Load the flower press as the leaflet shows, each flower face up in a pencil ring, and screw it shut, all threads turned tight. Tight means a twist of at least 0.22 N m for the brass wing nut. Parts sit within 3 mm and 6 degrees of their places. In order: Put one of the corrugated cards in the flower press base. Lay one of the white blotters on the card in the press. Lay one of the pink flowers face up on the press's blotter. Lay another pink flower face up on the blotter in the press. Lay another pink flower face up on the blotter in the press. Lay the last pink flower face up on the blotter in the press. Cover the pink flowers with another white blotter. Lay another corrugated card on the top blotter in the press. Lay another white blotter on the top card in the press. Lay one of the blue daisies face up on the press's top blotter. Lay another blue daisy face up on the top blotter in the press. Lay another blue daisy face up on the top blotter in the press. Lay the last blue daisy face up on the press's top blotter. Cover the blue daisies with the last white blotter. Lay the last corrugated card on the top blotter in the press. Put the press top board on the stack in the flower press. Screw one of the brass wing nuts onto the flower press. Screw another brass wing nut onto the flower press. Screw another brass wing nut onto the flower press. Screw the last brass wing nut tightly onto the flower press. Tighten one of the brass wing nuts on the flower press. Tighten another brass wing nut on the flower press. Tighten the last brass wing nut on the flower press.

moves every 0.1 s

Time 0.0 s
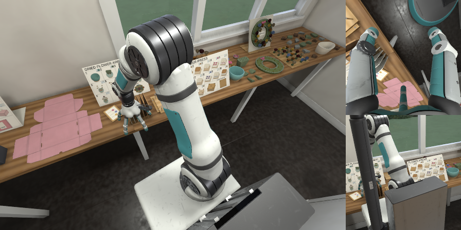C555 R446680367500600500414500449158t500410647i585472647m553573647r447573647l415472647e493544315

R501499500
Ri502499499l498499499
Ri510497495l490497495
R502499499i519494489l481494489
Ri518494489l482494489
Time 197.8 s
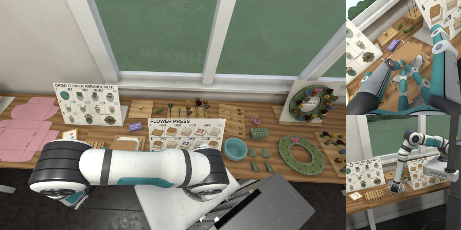C555 R424705322538543582498589454001t500493646i590471645m506507648r494507647l410471645e442586276

R502508518500502501500
R501509516i499500500r510490491
R502510512500501501500
R502510508t500510494m493491493r508492494
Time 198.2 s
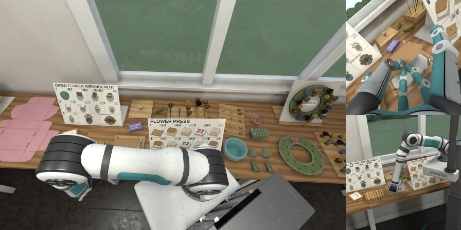C555 R424710330540543581496589454001t500493646i589471645m506507648r494508647l410471645e440589280

R501506504t500503498i501500500m498497498r502497498
Rt500499500m499500500r499500500
Rm500501500
Rt500499500r499500500
Rm501501499r500501499
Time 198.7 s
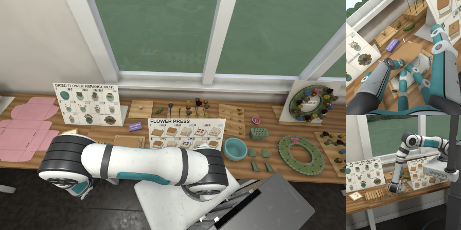C555 R424712331540543581495589455006t500490647i590471645m507509648r492509647l410471645e440591281

R502501500t500497499m502502499r499502499
R502508497t500495499i507498496m503504499r499503499l492497496
R501515494t500496500i513496492m501503500r499502500l487496492
R500519493i516495489l487496492
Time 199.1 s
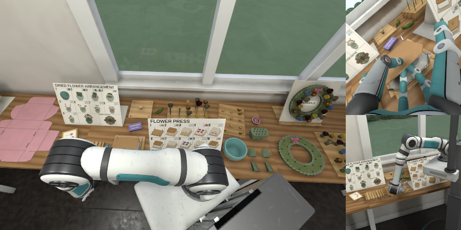C555 R424717329540543581495589455012t500486646i599468640m509512647r492511646l401468640e439594280

R501519493i513496491m500500499l490497493
R501514491i511496492m500499499l491497492
R501508489l494498494
R501504488i503499497l493498494
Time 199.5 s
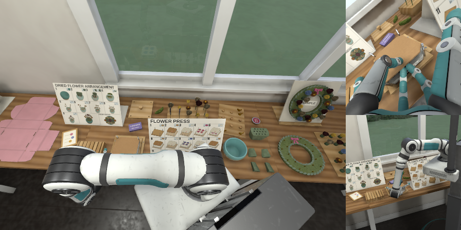C555 R424722325540543581495589455013t500486647i611464631m509511646r491512647l391465632e437600277

R500503487i502500498l495498496
R500504485i503499497
R501505484
R501503490
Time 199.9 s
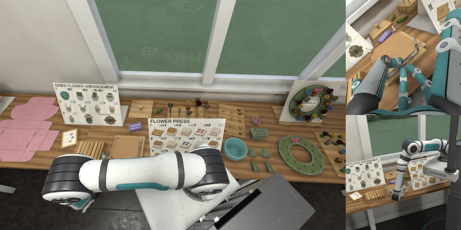C555 R424724319540543581495589455013t500486647i611464631m509511646r491512647l387463629e437602273

hold
hold
hold
hold
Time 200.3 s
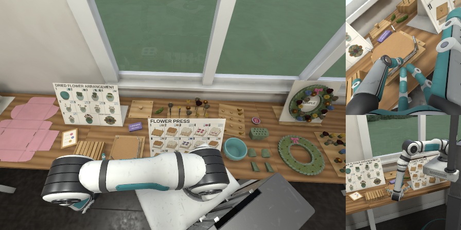C555 R424724319540543581495589455013t500486647i612464630m509511646r491512647l387463629e437602273

R501486496
R501472493
R501467494
R502470498
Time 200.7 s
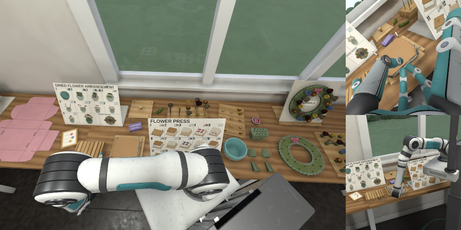C555 R424715317539544581495589454013t500486647i612464630m509511646r491512647l387463629e439594272

R501481500
hold
R501499500
hold
hold
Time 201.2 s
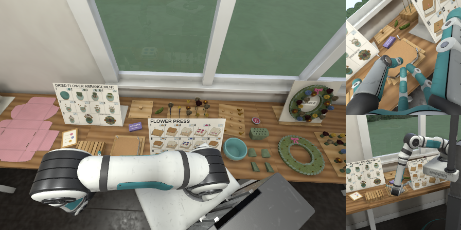C555 R424711317540543581495589455013t500486647i612464630m509511646r491512647l387463629e441590272

Rt500489504i498501502m506509504r494509504l504501503
Rt500465508i489504508m520529508r479529508l512504510
Rt500443504i480507513m535549504r465548504l521507514
Rt500446498i478507512m537551496r464550496l522507513
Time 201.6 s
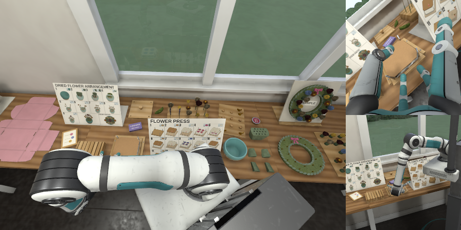C555 R424711317540543581495589455098t500441654i597469642m533546654r467546655l402468641e441590272

Rt500457492i484505508m527536492r474536492l517505509
Rt500476493i493502503m514519493
Rt500488496
hold
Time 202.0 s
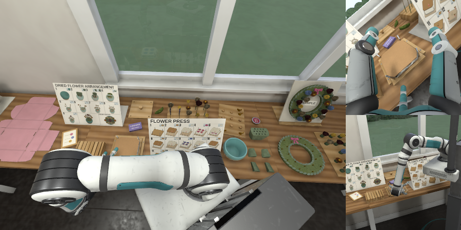C555 R424711317540543581495589455158t500409646i586472647m553572647r448572647l414472647e441590272

Rt500499500
R499498500500499500500t500506500i498501500m499499500r501499500l502501500
R489495499498494498500t500510501i495502500m497496500r503496500l505502500
R478490499496488496500t500512500i492502500m495493500r505493500l507503500
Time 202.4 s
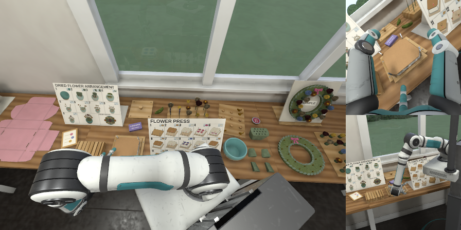C555 R420710317536544582500588453154t500416647i582474647m551570647r450569647l419473647e441590271

R467488501495482494500t500510500i491503500m494492500r506492500l509503500
R460487505494479493500t500508500i490503500m494492500r506492500l509503500
R457489510494478492500t500505500i490503500m494491500r506492500l510503500
R457491515494478491500t500504500i490503500m493491500r506491500l510503500
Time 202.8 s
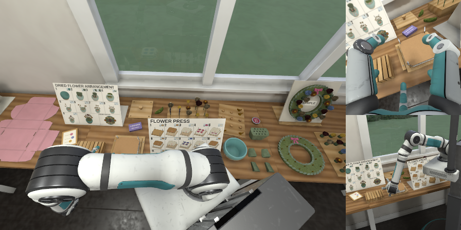C555 R404705319518548586522583449133t500426647i571477647m544560647r456560647l429477647e442586272

R459493520495478490500t500504500i490503500m493491500r506491500l510503500
R460495525496478489500t500506500i490503500m493491500r506491500l510503500
R463497528497477489500t500507500i490504500m494491500r506491500l510503500
R467498531497477489500t500508500i489504500m493491500r507491500l510503500
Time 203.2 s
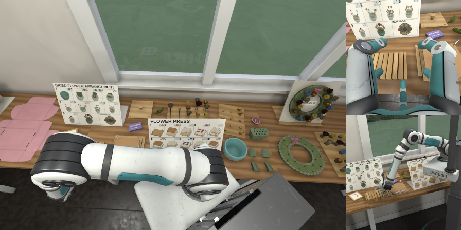C555 R384704331496553585555572458108t500434647i558481647m535548647r465548647l442481647e442584279

R471499533498478488500t500508500i489504500m493491500r507491500l510504500
R474500534499478488500t500508500i489503500m493490500r507491500l511504500
R479501533498478488500t500508500i489503500m493490500r507491500l511504500
R484501533498478488500t500509500i489503500m493490500r507491500l511504500
